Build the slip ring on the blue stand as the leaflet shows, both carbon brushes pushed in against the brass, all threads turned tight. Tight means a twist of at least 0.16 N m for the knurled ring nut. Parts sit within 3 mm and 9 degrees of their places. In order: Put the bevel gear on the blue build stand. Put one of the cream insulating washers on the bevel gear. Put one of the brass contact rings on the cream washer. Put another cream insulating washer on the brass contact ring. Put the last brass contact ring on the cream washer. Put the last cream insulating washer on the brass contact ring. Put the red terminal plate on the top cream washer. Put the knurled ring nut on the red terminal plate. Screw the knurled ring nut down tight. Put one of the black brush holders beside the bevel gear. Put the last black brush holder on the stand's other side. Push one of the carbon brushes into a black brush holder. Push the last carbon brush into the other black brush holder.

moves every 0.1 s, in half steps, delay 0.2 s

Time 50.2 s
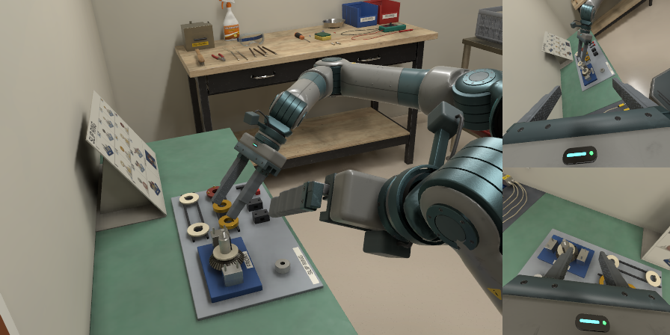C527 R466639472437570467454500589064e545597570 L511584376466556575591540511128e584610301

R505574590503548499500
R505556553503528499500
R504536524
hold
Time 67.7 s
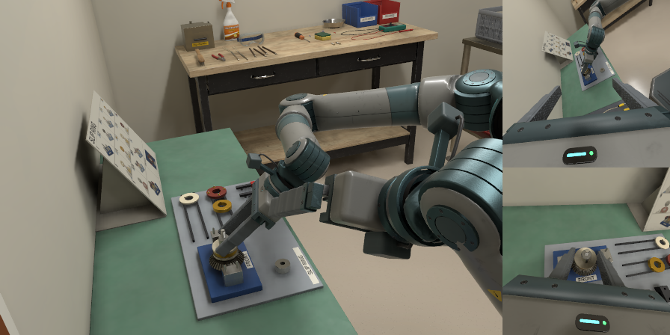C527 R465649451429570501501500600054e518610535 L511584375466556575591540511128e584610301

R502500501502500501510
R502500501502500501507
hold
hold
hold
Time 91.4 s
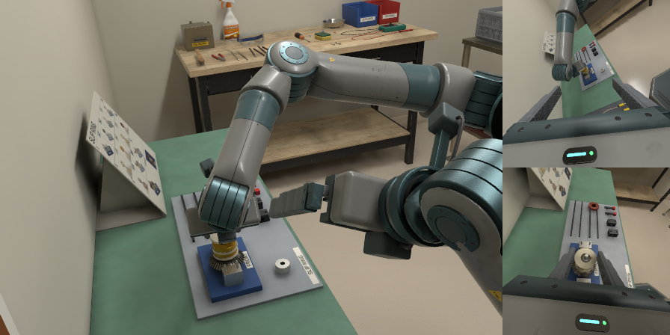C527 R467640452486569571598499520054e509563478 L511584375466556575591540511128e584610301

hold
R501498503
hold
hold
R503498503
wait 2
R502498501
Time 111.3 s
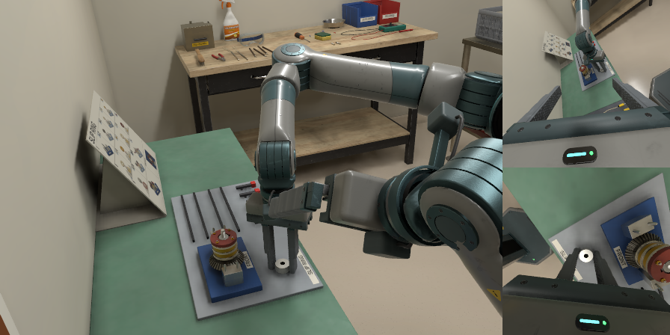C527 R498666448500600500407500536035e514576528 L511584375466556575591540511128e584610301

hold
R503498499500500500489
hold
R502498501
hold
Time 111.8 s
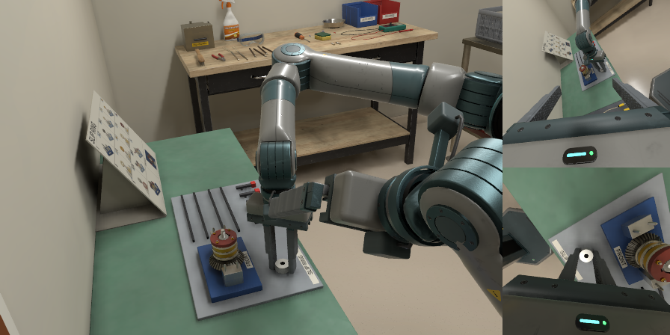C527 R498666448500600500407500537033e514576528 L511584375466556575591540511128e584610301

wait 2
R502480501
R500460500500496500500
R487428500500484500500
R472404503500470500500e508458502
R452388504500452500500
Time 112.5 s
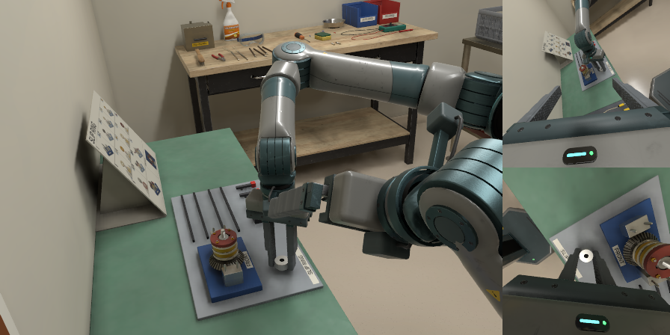C527 R498663448499600500407499535033e515575529 L511584375466556575591540511128e584610301

R436384506500436500500
R425392505500424500500
R421408505500420500500
R420436507500418500500
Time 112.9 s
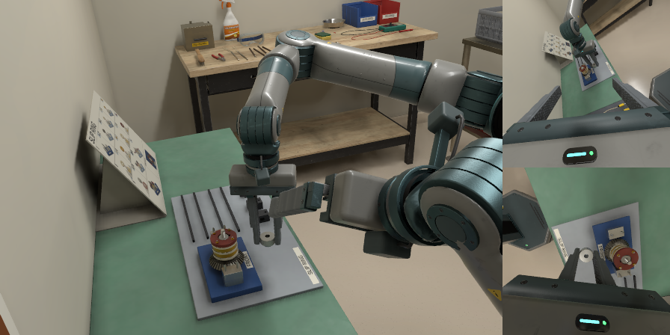C527 R489645449500600500400500508033e516568529 L511584375466556575591540511128e584610301

R422464508500420500500e489498471
R426486508499424502500e486508469
R434498505499432502500e486510472
R452506504499450502500
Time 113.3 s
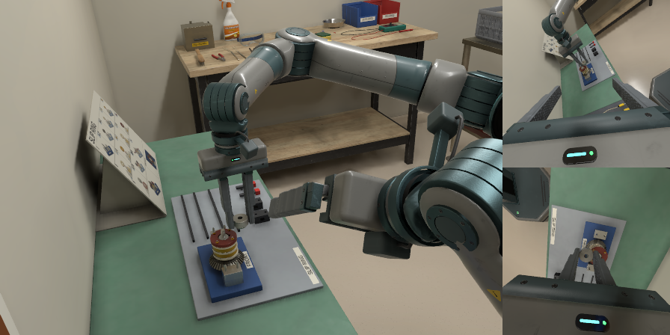C527 R476635450501600499407501463033e516566527 L511584375466557575591540511128e584610301

R471510502499468502500
R487508500499484502500
hold
hold
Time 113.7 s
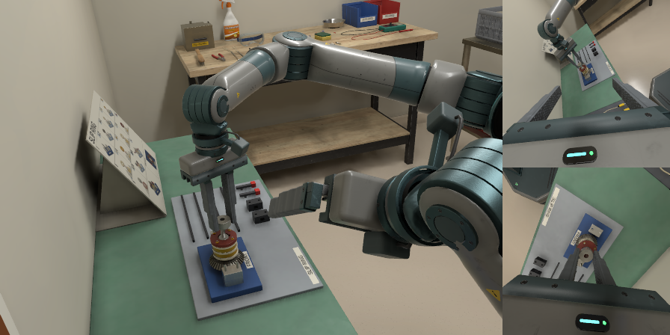C527 R468637451501600499421500439033e514567523 L511584375466557575591540511128e584610301

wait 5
R504498502
R504500500
R504502500
R504506500
R504508500
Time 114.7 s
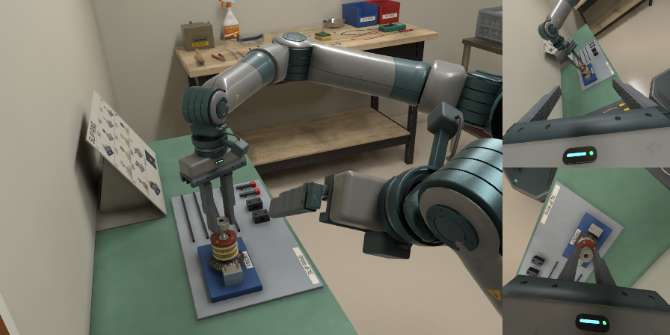C527 R467637451500600499422499438033e514568523 L511584375466556575591540511128e584610301

R502508501
R503508499
R503508499
R503508499
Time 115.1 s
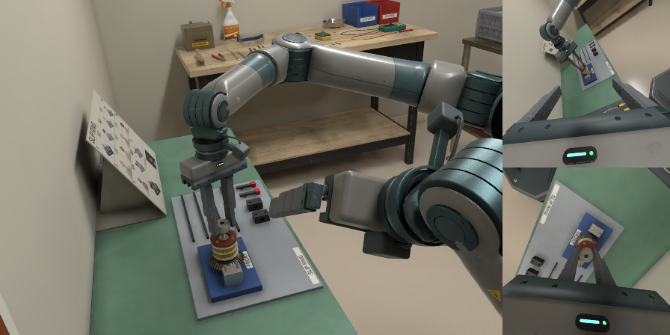C527 R467639451500600499422500438033e514569524 L511584375466556575591540511128e584610301

R502508501
R502506501
hold
hold
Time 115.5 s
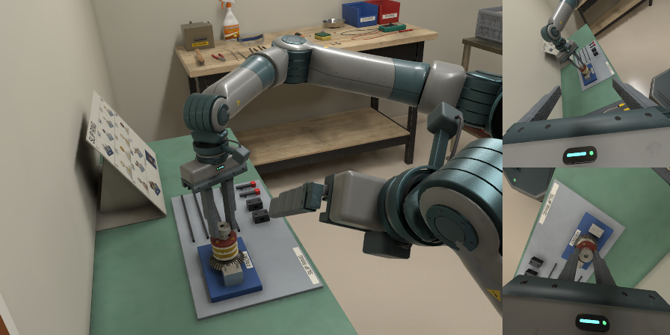C527 R467641451500600499422499438033e514570524 L511584375466556575591540511128e584610301

hold
R504500500501542498500
R504500500501586498500
R504500500501620498500e500488491
R504500500501632498500
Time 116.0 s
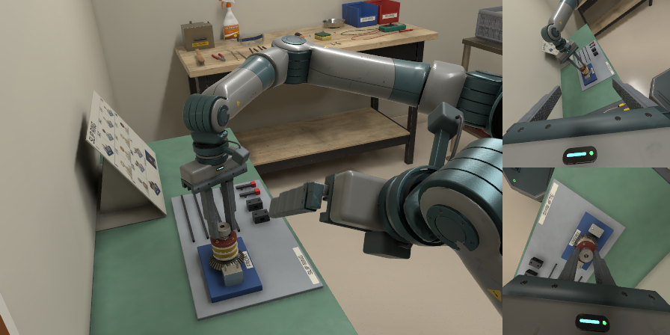C527 R467641451500600499419500441033e514570524 L511584375466556575591540511128e584610301

R504500500501636498500
R504500500501636498500
R504500500502636496500e499488488
R504500500502636496500
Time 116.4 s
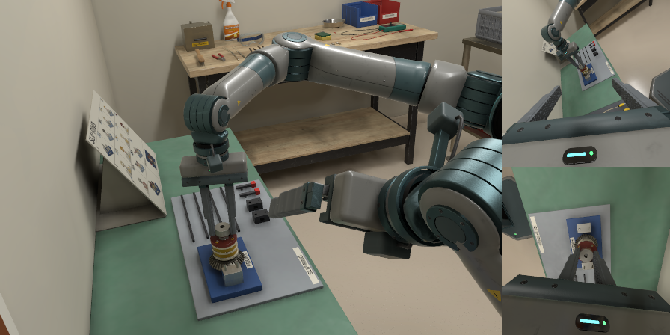C527 R467641451500600499400500508033e514568523 L511584375466556575591540511128e584610301

R504500500502636496500
R503500499501636498500
R503500499501636498500e501488489
R502500501501636498500
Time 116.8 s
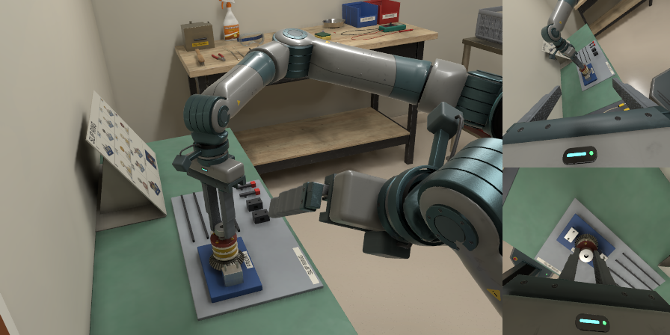C527 R467641451500600499434501575033e514566523 L511584375466556575591540511128e584610301

R502500501501636498500
R502500501501636498500e501484489
R502500501500636500500
R502500501500636500500
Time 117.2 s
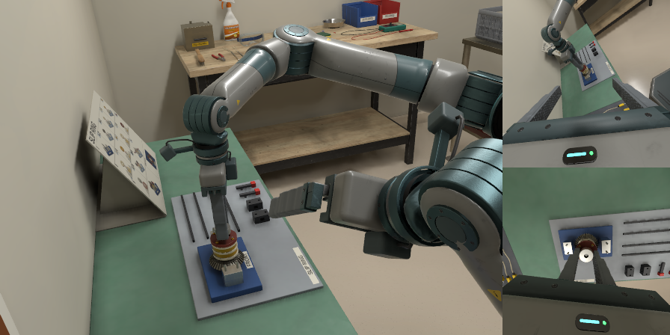C527 R467641451501600499506501600033e515563522 L511584375466556575591540511128e584610301

R502500501500636500500
R502500501501636498500e501484487
R504500502501636498500
R504500502501632498500
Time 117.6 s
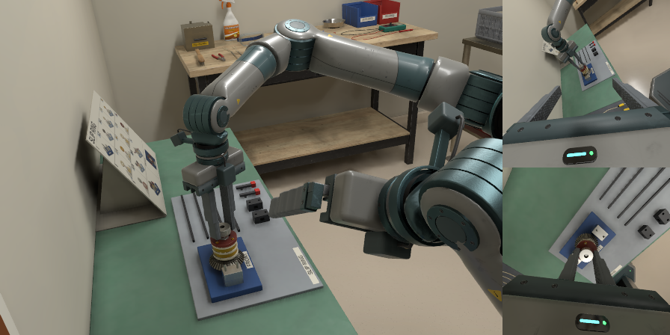C527 R467641451500600499580500560033e515560521 L511584375466556575591540511128e584610301

R504500502501614498500
R504500502501588498510
R504500502501554498509
hold
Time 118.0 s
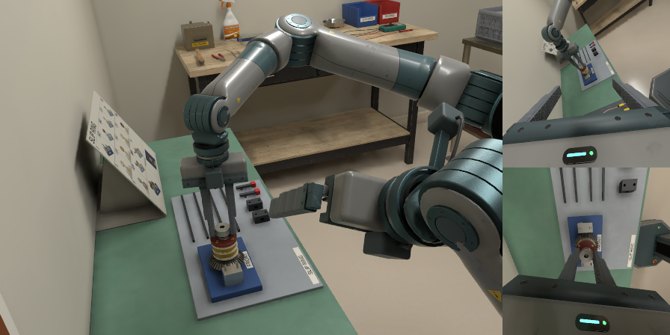C527 R467641451500600499600500499033e516557521 L511584375466556575591540511128e584610301

hold
hold
hold
R501498498502500501500
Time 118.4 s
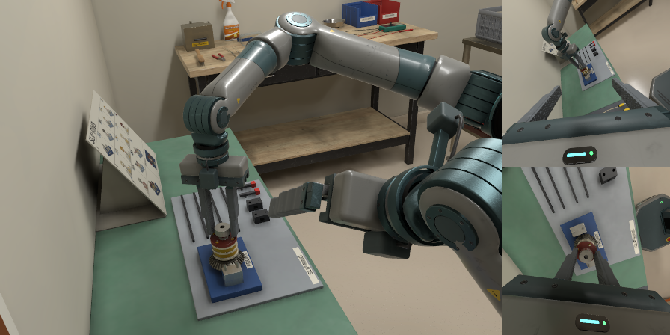C527 R467642451501600499597499476042e516557520 L511584375466556575591540511128e584610301

R502498496502492501500
R502498496502454501500e495502487
R503498499502412501500
R503498499502380501500
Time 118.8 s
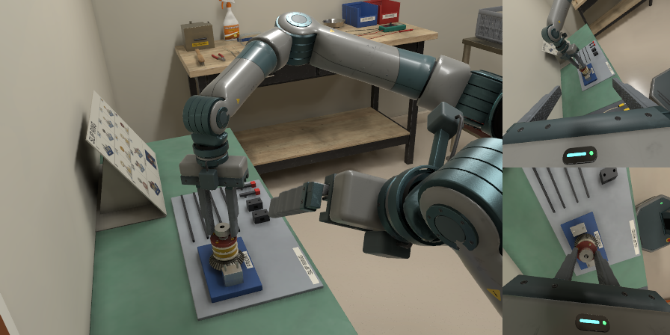C527 R467642451500600500598499478042e516557520 L511584375466556575591540511128e584610301

R504498502500366500500
R504498502500362500500
R502498501500360500500e495520502
R503498499500360500500
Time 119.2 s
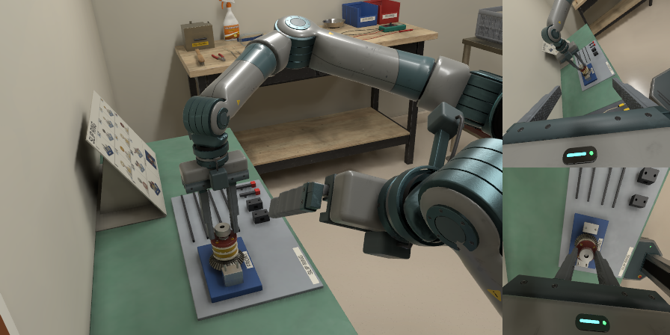C527 R467642451500600500586500551042e515560520 L511584375466556575591540511128e584610301

R503498499500360500500
R503498499500360500500
R502498501500360500500e496518500
R502498501498360499500
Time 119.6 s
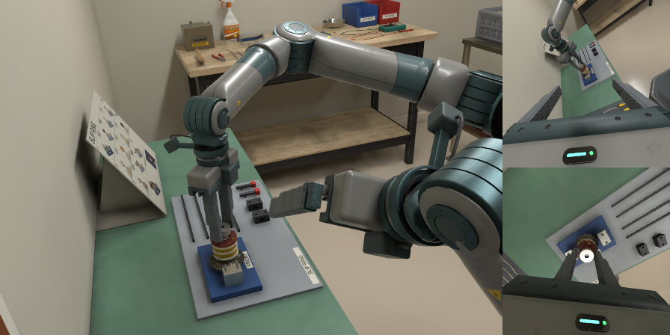C527 R467642451500600501523499597042e514563521 L511584375466556575591540511128e584610301

R503498499500360500500
R503498499500360500500
R503498499500360500500e496514498
R503498499500360500500
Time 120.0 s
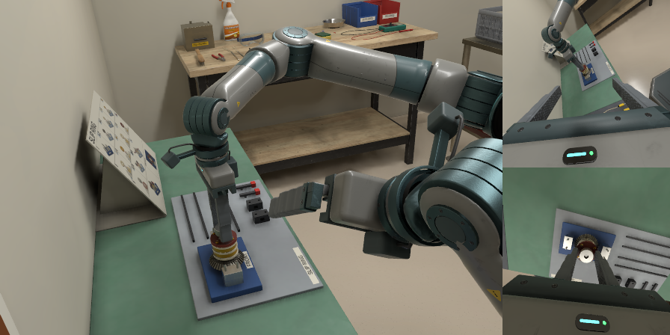C527 R467642451500600500455500589042e514565522 L511584375466556575591540511128e584610301

R502498501500360500500
R502496501500360500500
R504498502500360500500e496514498
R503498499500360500500
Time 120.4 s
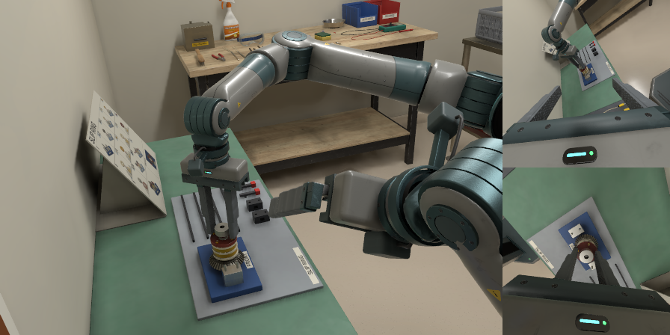C527 R467642451500600500405500530042e514567522 L511584375466556575591540511128e584610301

R503498499500360500500
R503498499500360500500
R502498501500360500500e494512493
R504498502500360500500
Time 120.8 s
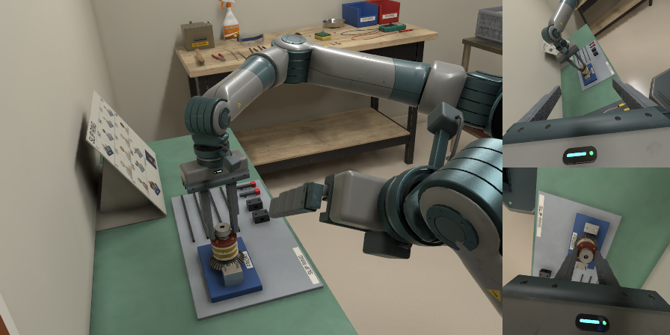C527 R467642451500600500412500453042e513569523 L511584375466556575591540511128e584610301

R503496499500360500500
R503498499500360500500
R503498499502360501500e495510491
R503498499502360501500
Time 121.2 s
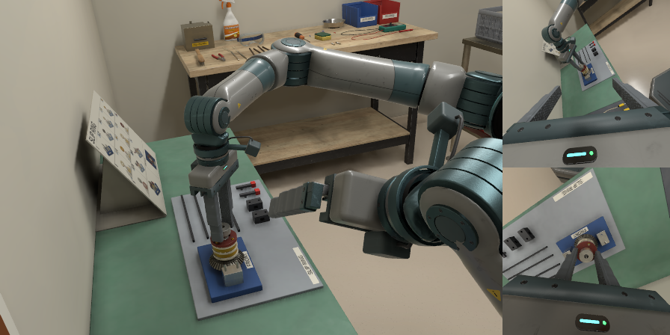C527 R467642451500600500473500404042e513571523 L511584375466556575591540511128e584610301

R503498499502362501500
R503498499500384500500
R503498499500412500500
R502498501500448500500
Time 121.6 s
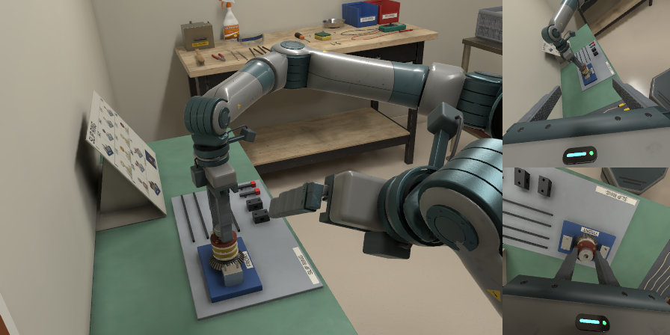C527 R467642451500600500556500417042e513573523 L511584375466556575591540511128e584610301

R504496502500474500500
hold
R504498500500498500494
R503498499e496496489
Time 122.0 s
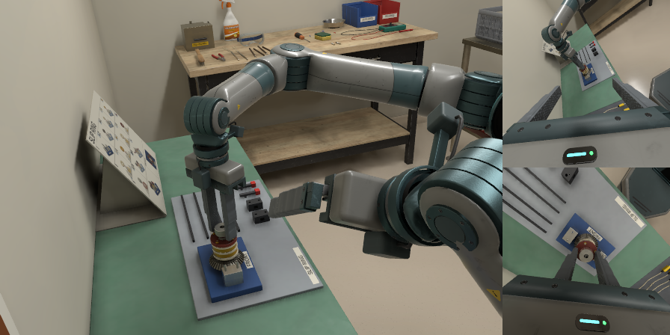C527 R467642451500600500573500432042e513574523 L511584375466556575591540511128e584610301

Re496496489
hold
hold
hold
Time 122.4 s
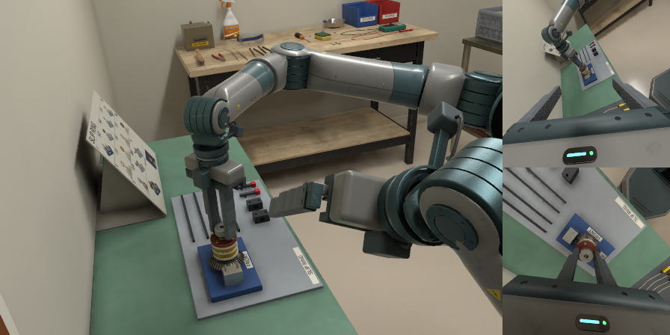C527 R467642451500600500574500432036e513573523 L511584375466556575591540511128e584610301

R503498499500500500489
hold
hold
hold
R503498499500524500500
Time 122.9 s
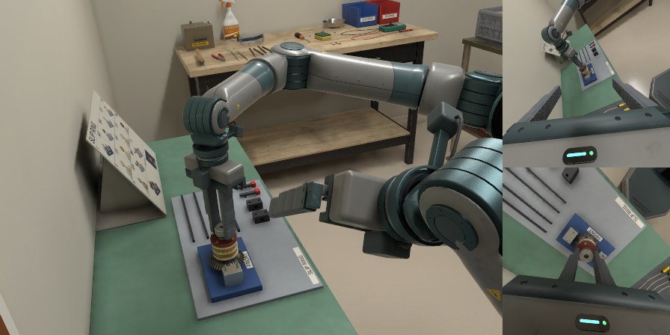C527 R467642451500600500573500432032e513573523 L511584375466556575591540511128e584610301

R503498499500566500500
R503498499500608500490
R503498499500630500500e499492493
R503498499500638500500
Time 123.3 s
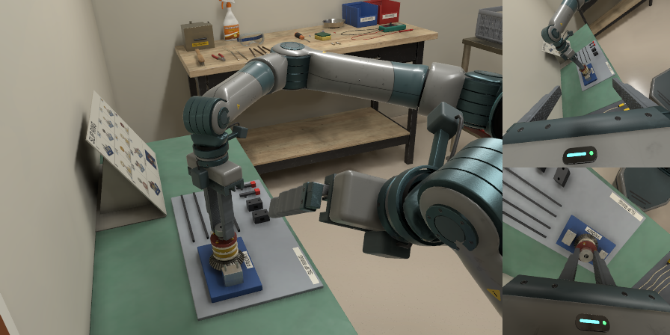C527 R467642451500600500558500419032e513573523 L511584375466556575591540511128e584610301

R503498499500640500500
R503498499500642500500e500488491
R503498499500642500500
R503498499500642500500
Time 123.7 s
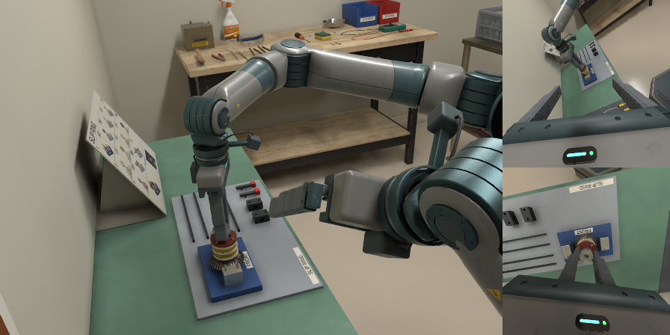C527 R467642451500600500484500401032e513572523 L511584375466557575591540511128e584610301

R503498499500642500500
R503498497500642500500e500486491
R503498497500642500500
R503498497500642500500
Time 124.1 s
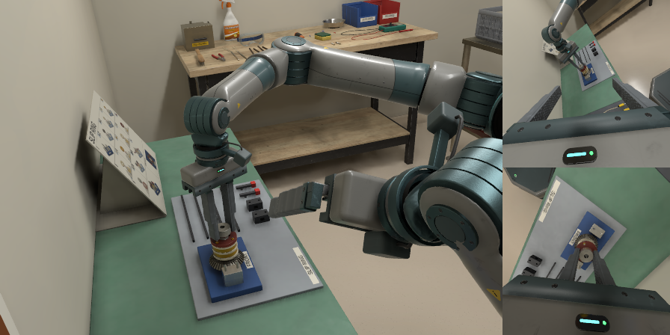C527 R467642451500600500418500443032e513570523 L511584375466556575591540511128e584610301

R503498497500642500500
R503498499500642500500
R503498499500640500500e499486488
R503498499500640500500
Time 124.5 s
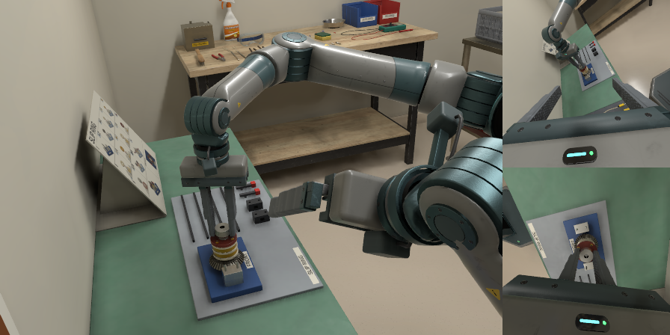C527 R467642451500600500402500520032e514568523 L511584376466557575591540511128e584610301

R503498499500642500500
R503498499500642500500
R503498499500642500500e500484487
R503498499500642500500
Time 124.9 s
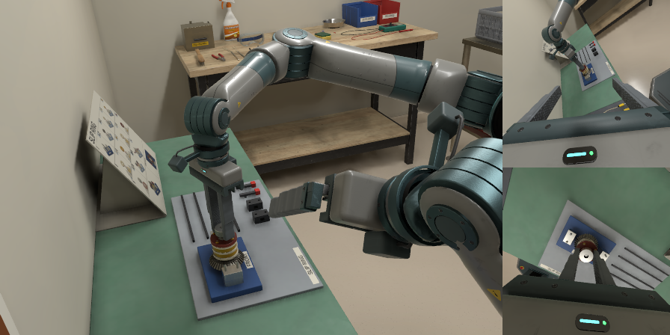C527 R467642451500600500456500590032e514565522 L511584375466556575591540511128e584610301

R503498499500642500500
R503498499500642500500
R503498499500642500500
R503498499500642500500e501482487
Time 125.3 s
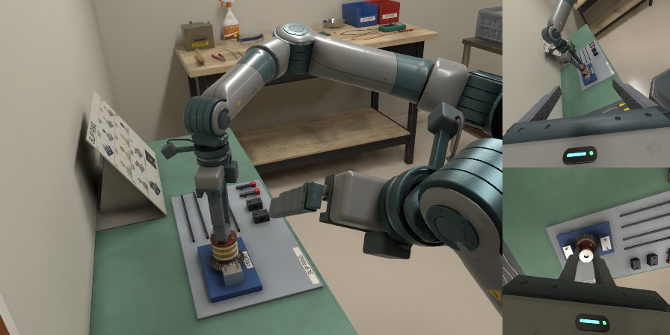C527 R467642451500600500524500597032e515563521 L511584375466556575591540511128e584610301

R503498499500642500500
R503498499500642500500
R503498499500642500500
R503498499500628500500
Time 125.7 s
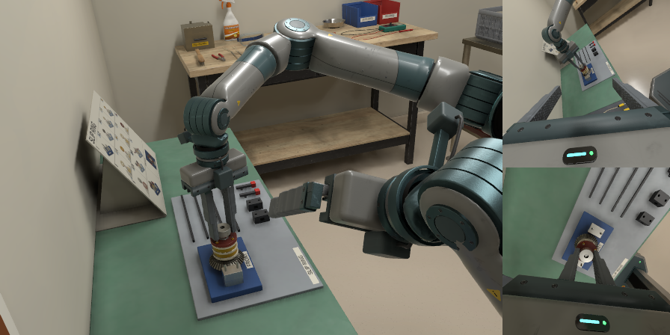C527 R467642451500600500587500549032e515560520 L511584375466556575591540511128e584610301

R503498499500602500500e500484485
R503498499500570500510
hold
R503498499500516500500
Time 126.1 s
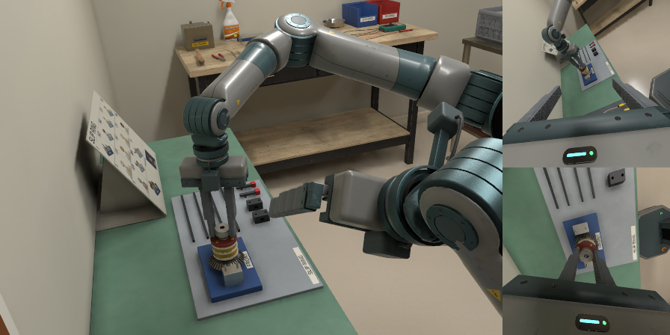C527 R467642451500600500598500478037e516556519 L511584375466556575591540511128e584610301

hold
hold
hold
R504496502
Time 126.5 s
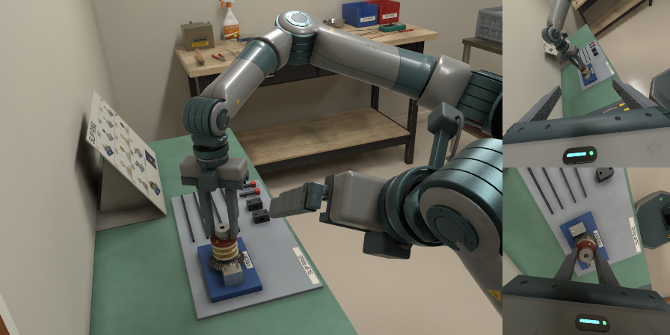C527 R467642451500600500596500471042e516556519 L511584375466556575591540511128e584610301

R503498503501492503500
R503498503501456503500
R502498501499412502500
R502498501500380500500
R503498499500364500500
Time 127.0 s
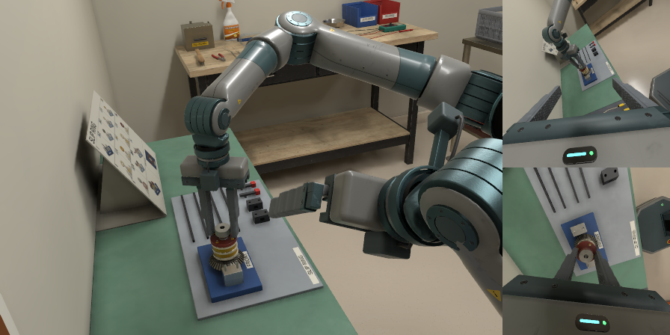C527 R467642451499600500599501484042e516556519 L511584375466556575591540511128e584610301

R502498501502360501500e494520499
R503498499502358501500
R503496499500358500500
R502496501500358500500
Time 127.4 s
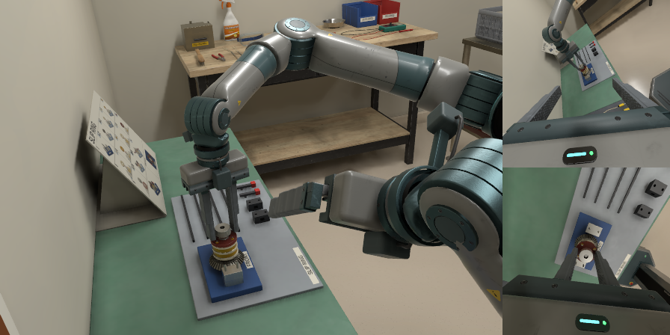C527 R467642451500600500583500556042e515560521 L511584375466556575591540511128e584610301

R502498501500360500500e494520499
R504500502500360500500
R503498499502360501500
R503498499500358500500e495518498
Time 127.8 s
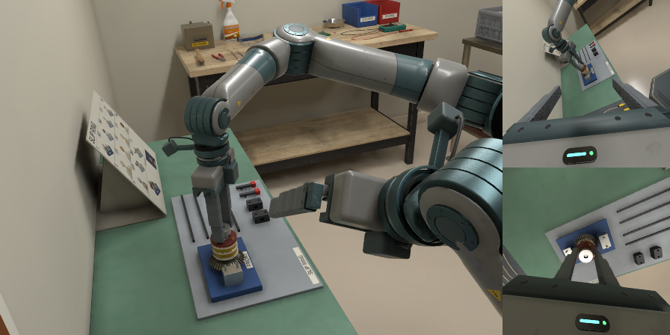C527 R467642451500600500507500600042e515563522 L511584375466556575591540511128e584610301

R503498499500358500500
R503498499500358500500
R502498501500358500500e495514496
R502498501500358500500
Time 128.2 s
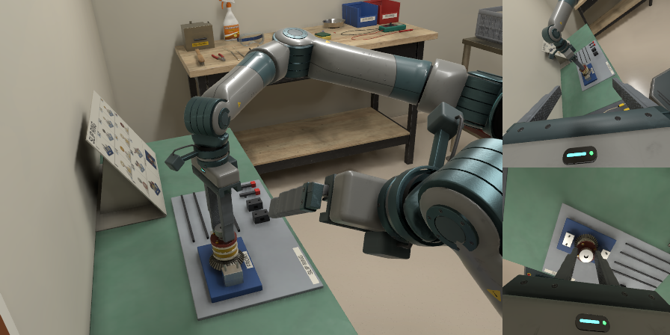C527 R467642451500600500440500580042e514565522 L511584375466556575591540511128e584610301

R502496501500360500500
R504498500502360501500
R504498500502360501500e495512496
R503498499500358500500
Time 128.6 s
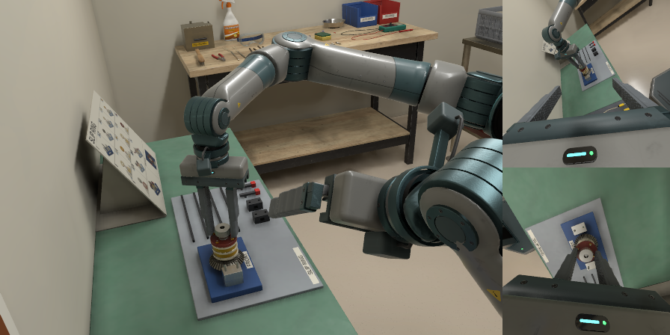C527 R467642451500600500401500513042e514568523 L511584375466556575591540511128e584610301

R503496499500358500500
R503498499500358500500
R503498499502358501500e496510494
R503498499502358501500
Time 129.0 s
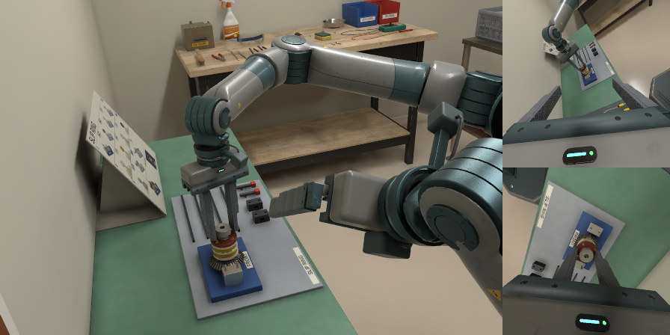C527 R467642451500600500422500437042e514570523 L511584375466556575591540511128e584610301

R503496499502358501500
R503498499500360500500
R502498501500360500500e496508494
R502500501502364501500
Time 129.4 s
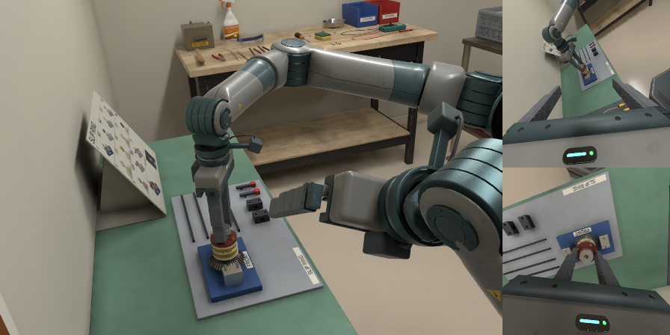C527 R467642451499600500492500400042e513571523 L511584375466556575591540511128e584610301

R502498501502384501500
R503498499502412501500
R503498499500446500500
hold
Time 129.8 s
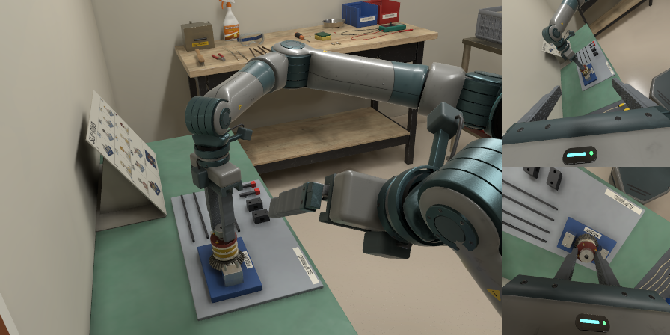C527 R467642451499600500565500424042e513573524 L511584375466556575591540511128e584610301

hold
R504496502500498500494
hold
hold
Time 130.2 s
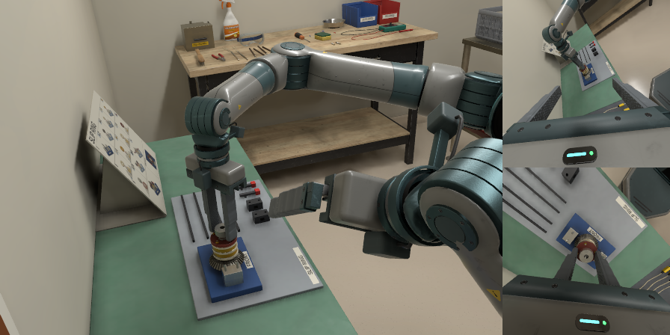C527 R467642451499600500573500432036e513574524 L511584375466556575591540511128e584610301

R503498499
R503498499500500500489
hold
R503498499500508500500
R503498499500546500500
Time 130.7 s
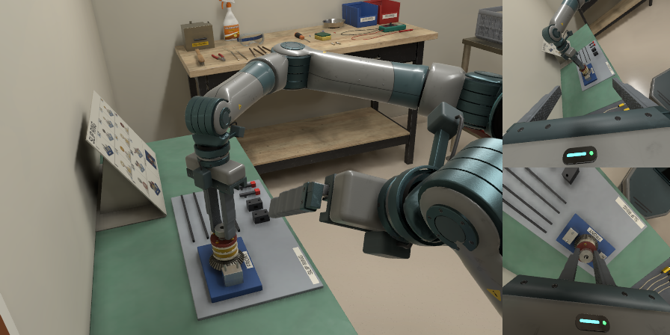C527 R467642451500600500574500432032e513574524 L511584375466556575591540511128e584610301

R503498499500588500500
R503498499500622500490e498490490
R502498501500636500500
R500498500500640500500
